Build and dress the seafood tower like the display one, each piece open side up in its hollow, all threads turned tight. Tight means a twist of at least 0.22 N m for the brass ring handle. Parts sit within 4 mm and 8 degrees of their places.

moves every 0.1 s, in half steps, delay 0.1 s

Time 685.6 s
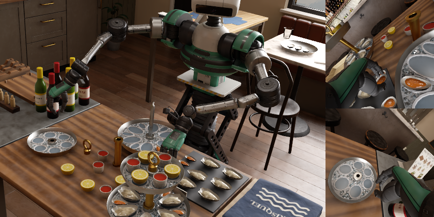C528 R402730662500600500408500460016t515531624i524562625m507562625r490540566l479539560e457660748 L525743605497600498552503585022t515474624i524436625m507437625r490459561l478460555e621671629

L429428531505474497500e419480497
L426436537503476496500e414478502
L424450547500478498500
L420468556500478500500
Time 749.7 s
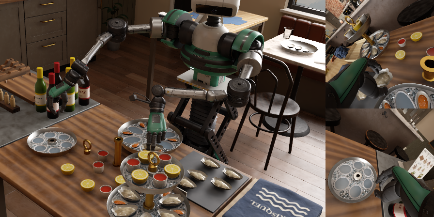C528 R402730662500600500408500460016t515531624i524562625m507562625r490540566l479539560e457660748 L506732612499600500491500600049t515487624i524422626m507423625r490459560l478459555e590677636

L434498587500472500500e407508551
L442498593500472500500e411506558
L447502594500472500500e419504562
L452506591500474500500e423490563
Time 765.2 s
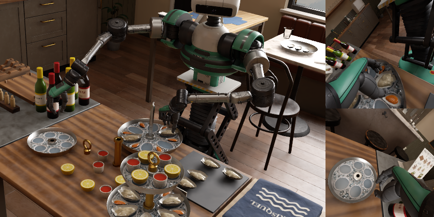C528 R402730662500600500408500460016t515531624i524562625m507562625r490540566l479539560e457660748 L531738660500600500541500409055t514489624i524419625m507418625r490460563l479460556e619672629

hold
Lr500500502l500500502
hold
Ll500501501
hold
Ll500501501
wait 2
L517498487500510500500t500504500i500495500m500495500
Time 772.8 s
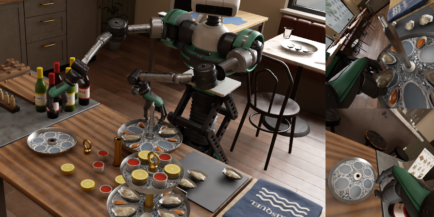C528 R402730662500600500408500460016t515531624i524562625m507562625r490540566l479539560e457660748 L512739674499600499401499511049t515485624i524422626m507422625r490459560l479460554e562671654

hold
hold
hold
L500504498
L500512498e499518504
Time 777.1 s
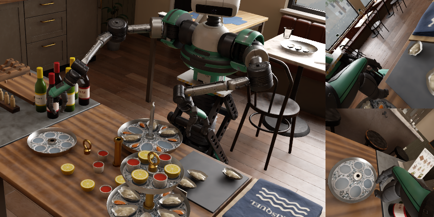C528 R402731662500600500408500460016t515531624i524562625m507562625r490540566l479539560e457660748 L564731634500600500417500445063t515492624i524414626m507414625r490460566l479461559e620655627

L588516435500458500500e584502510
L586526435500468500500
L581534438500480500500
L578544442498490498500
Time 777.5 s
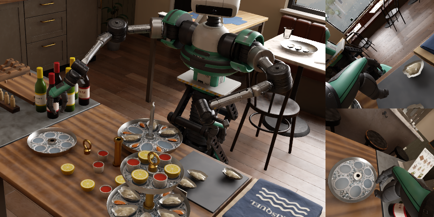C528 R402730662500600500408500460016t515531624i524562625m507562625r490540566l479539560e457660748 L585737619499600501437500423063t515492624i524414626m507414625r490460566l479461559e636657629

L576552445498496498500
L566554452
L545550468500500500500
L521542484
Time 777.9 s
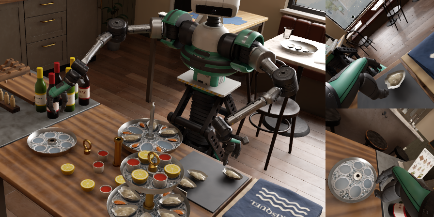C528 R402730662500600500408500460016t515531624i524562625m507562625r490540566l479539560e457660748 L598747609500600501438501421063t515492624i524414626m507414625r490460566l479461559e639661631

L507524495
L500508500
hold
hold
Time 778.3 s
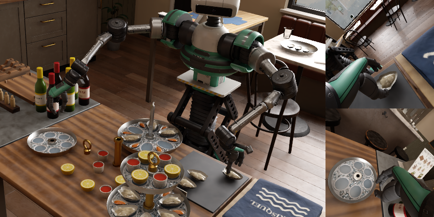C528 R402730662500600500408500460016t515531624i524562625m507562625r490540566l479539560e457660748 L599751608500600501438500421063t515492624i524414626m507414625r490460566l479461559e639662631

hold
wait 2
L500506500
L498514500498498500500
L498520500
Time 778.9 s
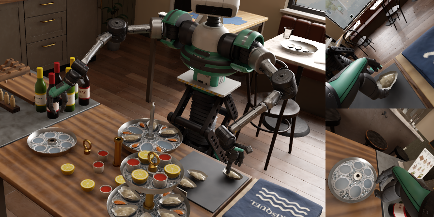C528 R402730662500600500408500460016t515531624i524562625m507562625r490540566l479539560e457660748 L599752608500600500438500421063t515492624i524414626m507414625r490460566l479461559e638663630

L500524500500498502500
L500522498500498502500
L500516500
hold
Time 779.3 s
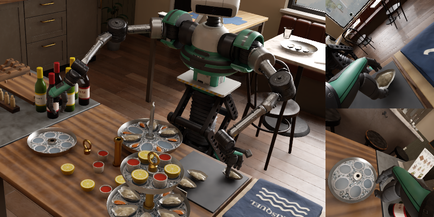C528 R402730662500600500408500460016t515531624i524562625m507562625r490540566l479539560e457660748 L599757608500600500440499420063t515492624i524414626m507414625r490460566l479461559e637665630

hold
hold
Lt500495500i500504500m500505500
hold
Lt500495500i500504500m500505500
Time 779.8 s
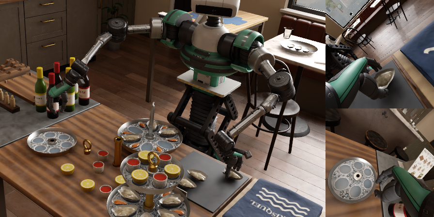C528 R402730662500600500408500460016t515531624i524562625m507562625r490540566l479539560e457660748 L599757608499600500440499420059t515490624i524416626m507416625r490460566l479461559e637665630

Lt500496500i500505500m500505500
Lt500496500m500505500
Lt500496500i500505500m500505500
Lt500498500i500501500m500501500
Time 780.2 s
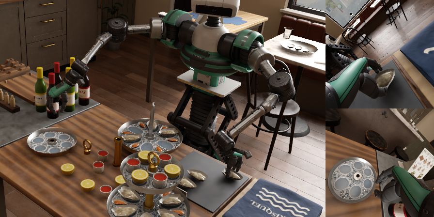C528 R402730662500600500408500460016t515531624i524562625m507562625r490540566l479539560e457660748 L599757608499600500440499420050t515487625i524422626m507422625r490460566l479461559e637665630

Lt500495499i499502499r500500498l500499498
Lr500500497
Lt500494499i500503499m500503499r500500497l501500497
Li500503500r500500497l501499498
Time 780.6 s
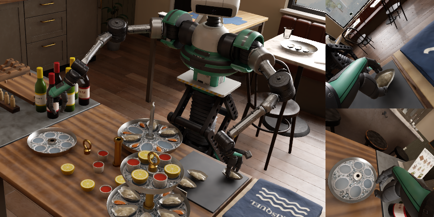C528 R402730662500600500408500460016t515531624i524562625m507562625r490540566l479539560e457660748 L599757608499600500440499420049t515486624i524421625m507421625r490460563l479461557e637665630

Ll500499498
Lr500499498l500499498
L500488500
L498468502500498500500
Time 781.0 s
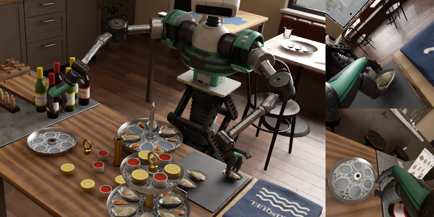C528 R402730662500600500408500460016t515531624i524562625m507562625r490540566l479539560e457660748 L599756608499600499440499420049t515485624i524421625m507422625r490459560l479460554e637664630

L483448505500486500500
L458438508500468500500e496478497
L439436513500454498500
L428440515500446498500
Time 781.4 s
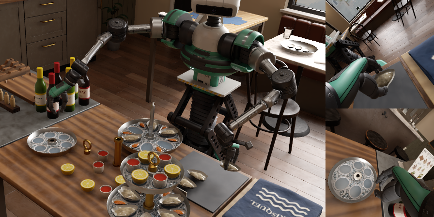C528 R402730662500600500408500460016t515531624i524562625m507562625r490540566l479539560e457659748 L589743610500600499462500407049t515485624i524421625m507422625r490459560l479460554e637660630

L424450516500444500500
L421458518500444502500
L419468519500444500500
L417476519500442500500e483494495
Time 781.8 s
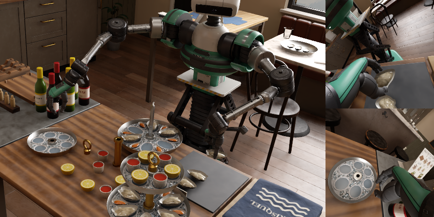C528 R402730662500600500408500460016t515531624i524562625m507562625r490540566l479539560e457660748 L572735613501600500503499400049t515485624i524421625m507422625r490459560l479460554e635659629

L413484520500442502500e483494495
L411490520500442502500e486498497
L411496520500442502500e484502497
L409498519500444502500e480500496
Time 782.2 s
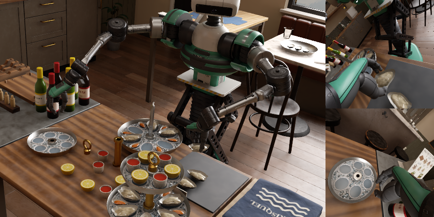C528 R402730662500600500408500460016t515531624i524562625m507562625r490540566l479539560e457659748 L555733617501600500540500408049t515485624i524421625m507422625r490459560l479460554e631659628

L408500521500444502500e480500496
L408500521498442502500e478498496
L409500519498442502500e472494495
L409500519498442502500e468490496
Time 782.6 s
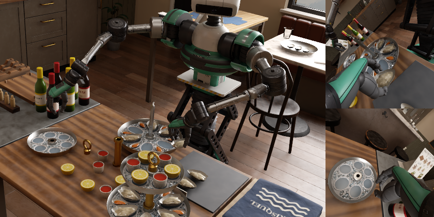C528 R402731662500600500408500460016t515531624i524562625m507562625r490540566l479539560e457660748 L533733622501600500577500437049t515485624i524421625m507422625r490459560l479460554e625658627

L408500521498442502500e460484496
L406498521498444502500e452476497
L411504520498444502500e441470499
L415510518498446502500e428460505
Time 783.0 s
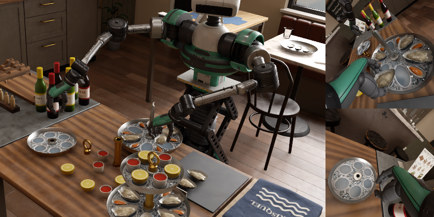C528 R402731662500600500408500460016t515531624i524562625m507562625r490540566l479539560e457660748 L516733626501600501595499469049t515485624i524421625m507422625r490459560l479460554e614654627

L434516514498460502500e431460509
L466532508498478502500e452488507
L489532502e481508503
L500516498e494504501
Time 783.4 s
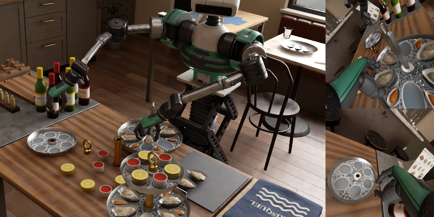C528 R402731662500600500408500460016t515531624i524562625m507562625r490540566l479539560e457660748 L506738628500600501599500488049t515485624i524421625m507422625r490459560l479460554e604650628

Le498502500
hold
L500500502t501495500m499503500
hold
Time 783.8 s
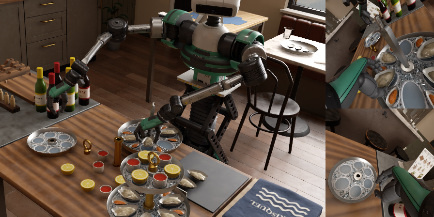C528 R402730662500600500408500460016t515531624i524562625m507562625r490540566l479539560e457660748 L507739628500600500599500488049t515485624i524421625m507422625r490459560l479460554e604650628

hold
hold
L498504500
L496512499
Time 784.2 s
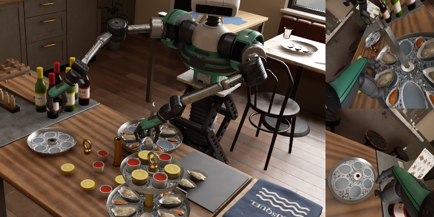C528 R402730662500600500408500460016t515531624i524562625m507562625r490540566l479539560e457660748 L506739628500600500599500488049t516485624i524422625m506422625r490459560l479460554e603651628

L496518499
L496520499500502502500
L498516500
L500512500
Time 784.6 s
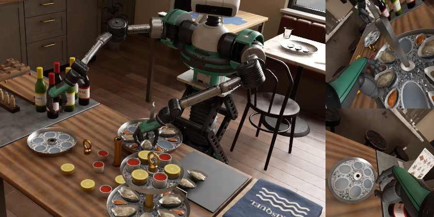C528 R402731662500600500408500460016t515531624i524562625m507562625r490540566l479539560e457660748 L506743627500600500599500487049t516485624i524422625m506422625r490459560l479460554e602654628

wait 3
Lt500496500i500502500m500502500
Lt500499500i500501500m500501500
L500498500t500501500i500499500m500499500
L500496500t500501500i500498500m500498500
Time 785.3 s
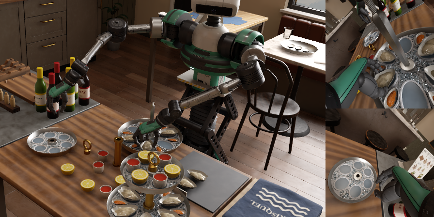C528 R402730662500600500408500460016t515531624i524562625m507562625r490540566l479539560e457660748 L506743627499600500599501487050t515486624i524421625m506422625r490459560l479460554e602654628

L500486500t500502500i500498500m500498500
L500474500t500502500i500498500m500498500
L500470500m500498500r500500502l500500501
L502474500r500501503l500500502
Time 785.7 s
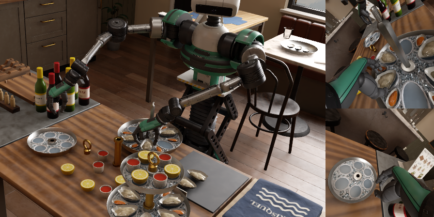C528 R402730662500600500408500460016t515531624i524562625m507562625r490540566l479539560e457660748 L506739627499600500599501487055t515488624i524419625m506419625r490459561l479460555e603652628

L502484500
Lr500501503l500500502
hold
Lr500500502l500500502
hold
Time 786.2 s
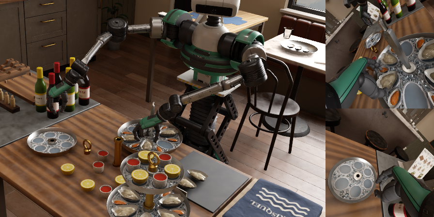C528 R402730662500600500408500460016t515531624i524562625m507562625r490540566l479539560e457660748 L506737627499600500599501487055t515489624i524419625m506418625r490460566l479460559e604651628

Lr500500501
Ll501501501
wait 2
L518498491500490500500t500504500i500495500m500495500
L538498481500480500500
L559498470500470500500e547476497
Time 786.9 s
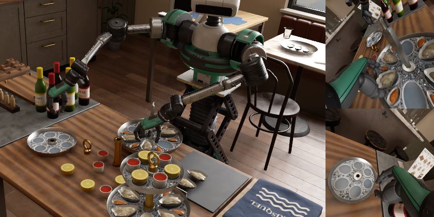C528 R402731662500600500408500460016t515531624i524562625m507562625r490540566l479539560e457660748 L509737625499600500600501494062t515491624i524415625m506415625r490460566l479461559e607648628

L574498463500462498500e574494496
L583498461500456500500e594516498
L588500458500454500500e601528503
L588498456500452500500e594522510
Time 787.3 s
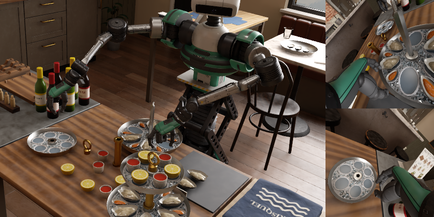C528 R402731662500600500408500460016t515531624i524562625m507562625r490540566l479539560e457660748 L526737617499600500597501524064t515492624i524414625m506414625r490460566l479461559e625650628

L588500456500452498500e583514516
L586500455500454500500e577514521
L588508458500454500500e569512523
L587522460500452498500
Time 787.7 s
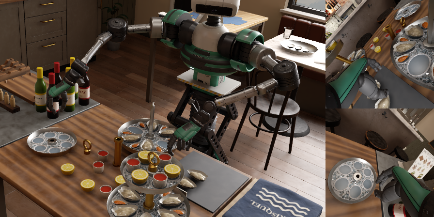C528 R402731662500600500408500460016t515531624i524562625m507562625r490540566l479539560e457659748 L545738608499600500583501556064t515492624i524414625m506414625r490460566l479461559e642654632

L583528459500452498500
L574540463500456498500
L561544469498464500500
L538544483498478500500
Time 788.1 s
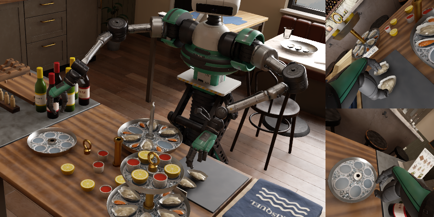C528 R402730662500600500408500460016t515531624i524562625m507562625r490540566l479539560e458659748 L561746600499600500561500580064t515492624i524414625m506414625r490460566l479461559e650658635

L518540493500490500500
L502524498
hold
hold
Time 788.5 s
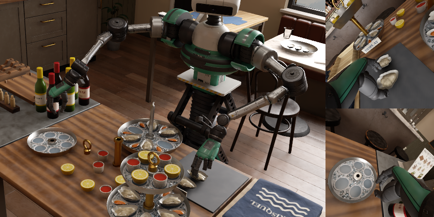C528 R402730662500600500408500460016t515531624i524562625m507562625r490540566l479539560e457659748 L563751599499600500557500582064t515492624i524414625m506414625r490460566l479461559e650660635

hold
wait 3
L500506502
L497512504500498498500
L497520504
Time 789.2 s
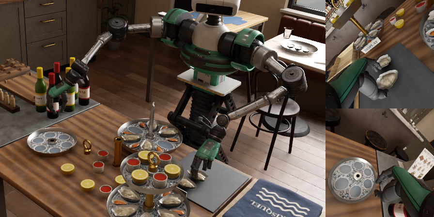C528 R402730662500600500408500460016t515531624i524562625m507562625r490540566l479539560e457659748 L563752599500600500557500582064t515492624i524414625m506414625r490460566l479461559e649660635

L498524502e483502491
L500522502e489504494
L498516500e493506497
L500506500
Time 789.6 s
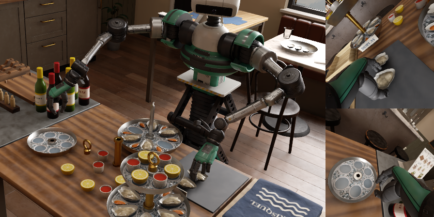C528 R402731662500600500408500460016t515531624i524562625m507562625r490540566l479539560e457660748 L563757599500600500556500583064t515492624i524414625m506414625r490460566l479461559e646661634

hold
hold
hold
L500500500t500496500i500503500m500503500
Lt500494500i500505500m500505500
